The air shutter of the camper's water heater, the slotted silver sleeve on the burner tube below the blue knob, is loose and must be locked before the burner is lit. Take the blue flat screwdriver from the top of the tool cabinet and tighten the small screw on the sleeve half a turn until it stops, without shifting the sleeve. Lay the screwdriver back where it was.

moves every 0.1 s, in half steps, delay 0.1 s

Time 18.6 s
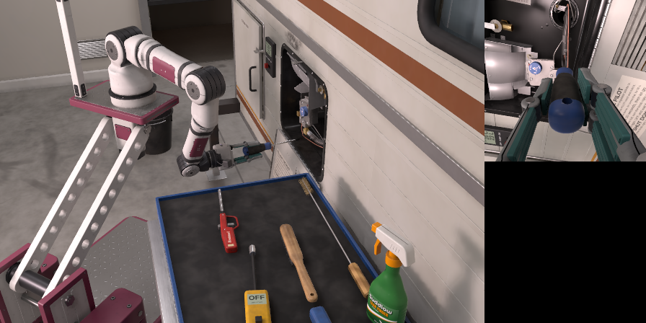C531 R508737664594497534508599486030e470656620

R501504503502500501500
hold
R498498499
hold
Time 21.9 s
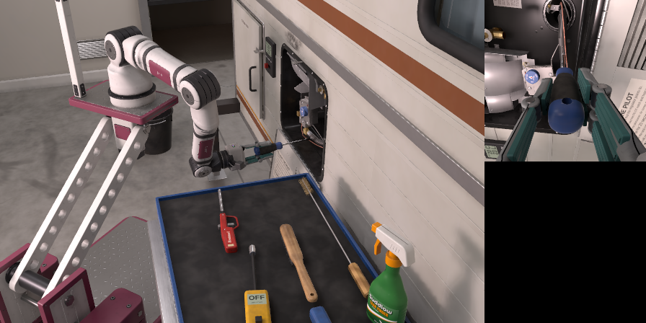C531 R517737666594495534505600499030e467657617

R526498511599494526500
R526498511608492529500
R525498512608492529500e470538484
R524496514610492530500
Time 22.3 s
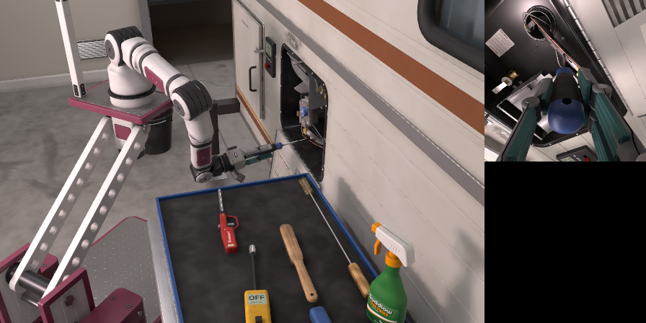C531 R517739667593488533486574566030e461664613

R524494514612490531500
R523492516610490530500
R523490516610490530500
R523488516608490529500e479518492
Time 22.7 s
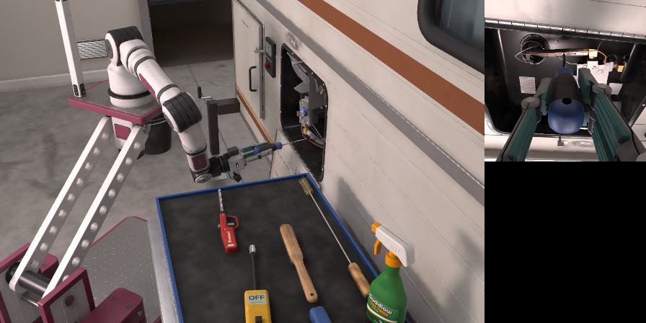C531 R517739668595483527472497596030e453672610

R523488516609488527500e477516491
R524486514611488528500e474514489
R522484513612488527500
R523480511611488528500
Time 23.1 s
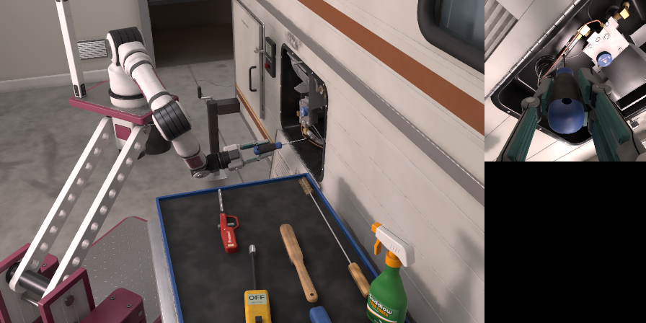C531 R516739670597485520476423560030e446678607

R524482510610490526500
R524482507611490524500
R525482505611488524500
R526482504610490523500e469500486
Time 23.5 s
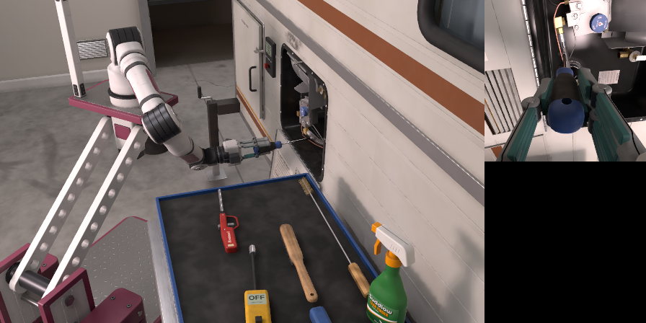C531 R516737670598492516495402481030e438678603

R525482501611490524500
R526484499611492524500
R527484497607492524500
R526486499588494517500
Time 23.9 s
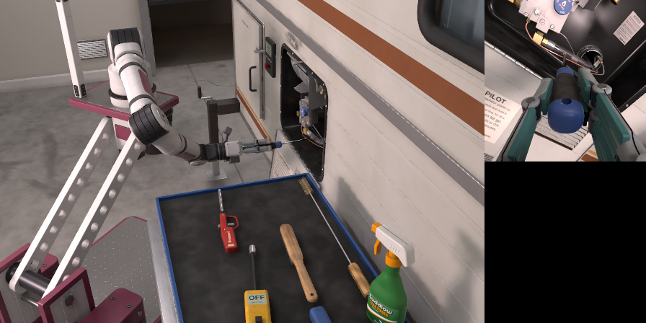C531 R516736669598500520517448416030e430676600

R523488500564498510500e502504501
R512492500536500505500e521492503
R497496494513502501500e513490501
R480498491
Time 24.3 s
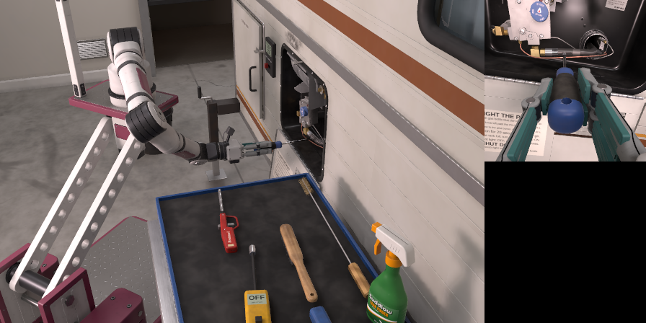C531 R516735669597502523523485404030e428674598

R465498493
R465496493
R474496494
R484496495
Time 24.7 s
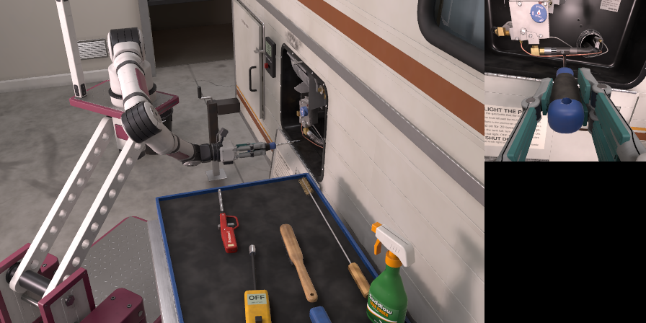C531 R510735667598501521521486403030e425673597

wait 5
R500496500
hold
hold
hold
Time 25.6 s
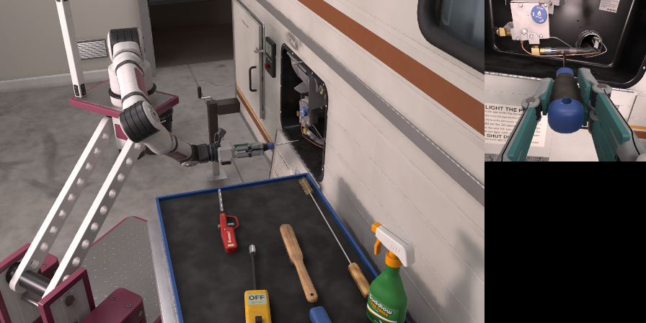C531 R509735666598501521521486403030e424672596

R489494498500500500500
R478488494499500502500
R465482484497500505500
R460476474494502506500
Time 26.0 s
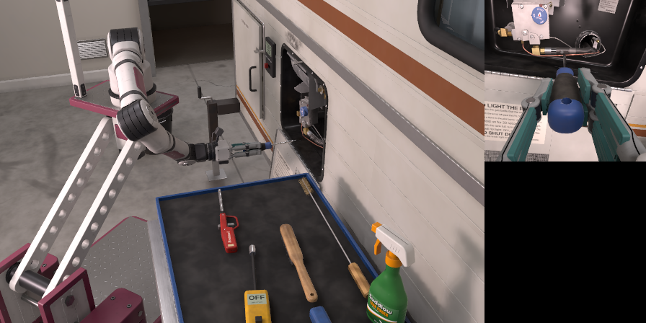C531 R506734665598502521521486403030e422671596

R462466454488504505500
R471460434484508504500
R490454415480512502500
R507450405478516498500
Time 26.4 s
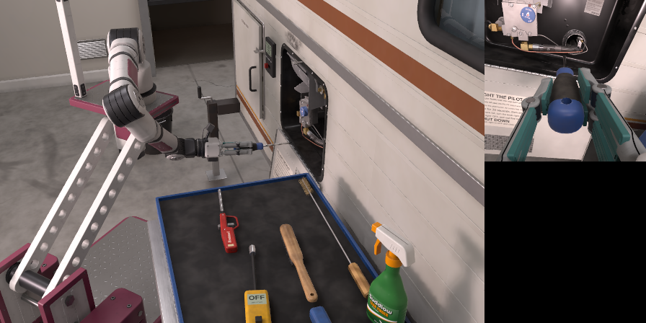C531 R499727653598509516518477404030e415657592

R517448396481522496500
R519446393484528495500e472450497
R518442390487534495500e470460499
R516440391490540494500
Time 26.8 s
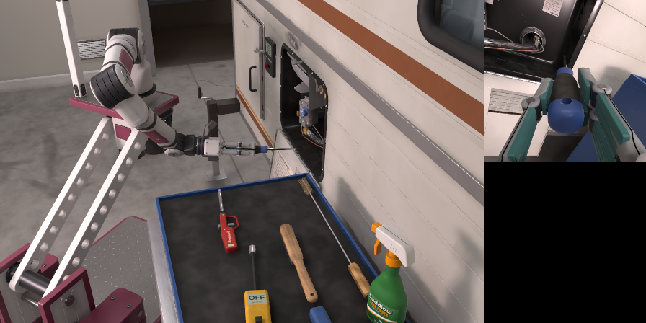C531 R503715630600508497500464407030e410642590

R513442392493544491500
R511444390499548490500
R509448387502554489500
R506456387503558490500
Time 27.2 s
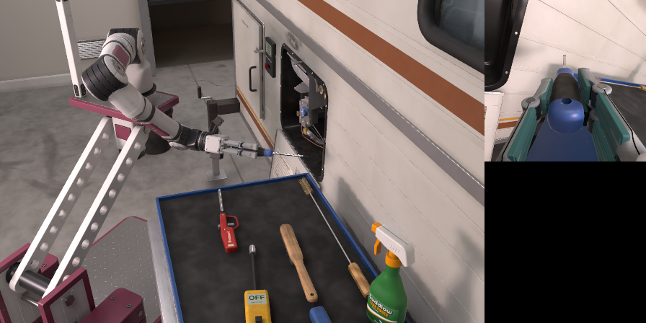C531 R506704606593502464468462414030e405636590

R507466390507560492500
R506474392511562493500
R502482399513564494500
R499490404513562494500
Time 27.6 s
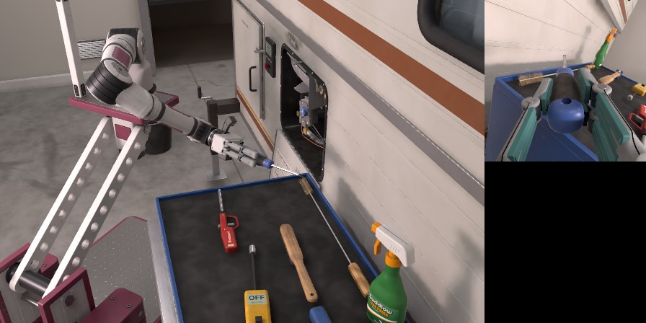C531 R507697584572501431435468431030e408639590

R498498413515558495500
R496510428515552495500
R496526447514542496500
R496540463511530497500
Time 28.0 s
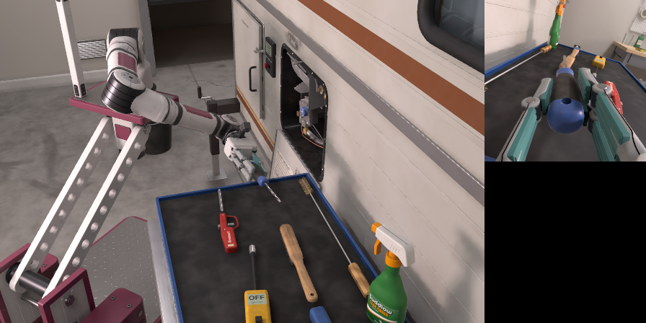C531 R507698564533509406409477466030e416647591

R498546480505518499500
R498544492501508498500
R498534499
R498520499
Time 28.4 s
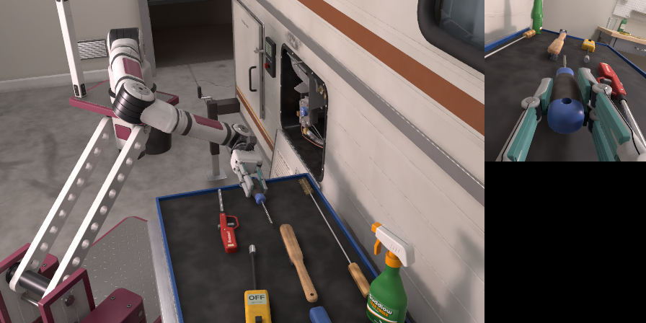C531 R507708559522512403405479476030e422656593

R499508502
hold
hold
hold
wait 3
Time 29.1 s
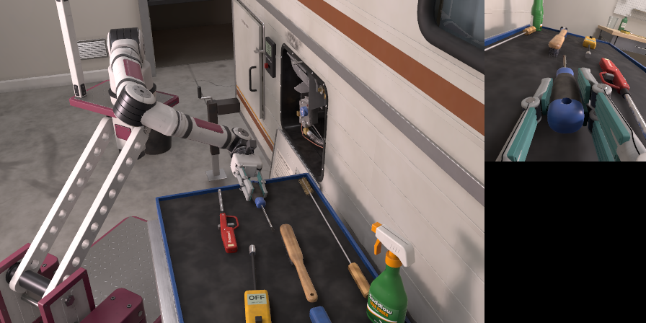C531 R507710559522512403405479475030e422658593

R497496501
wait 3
R500498500
R500502500
R499506502
R497508501
R497508501
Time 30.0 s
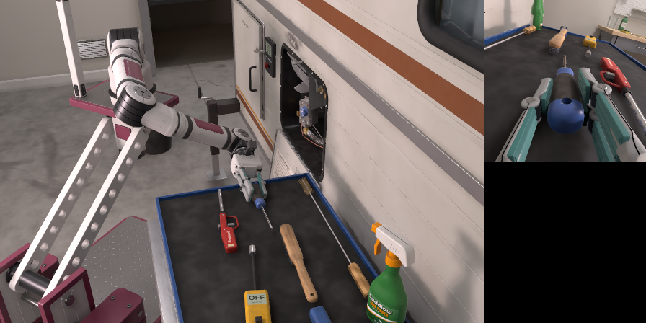C531 R507711559522512403405479475030e422658593

R500508500
R500508500
R499496502
hold
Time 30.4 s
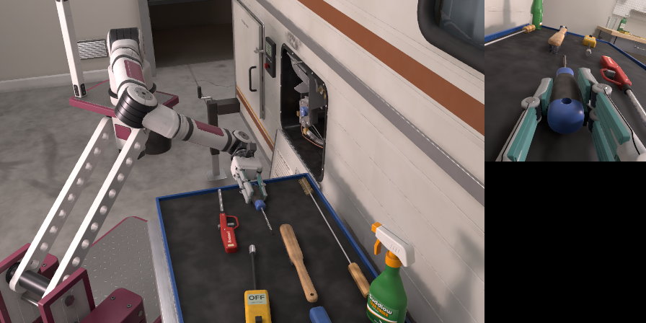C531 R507712559522511403405478476030e423659594

hold
R498498499
hold
hold
R497498501500500500519
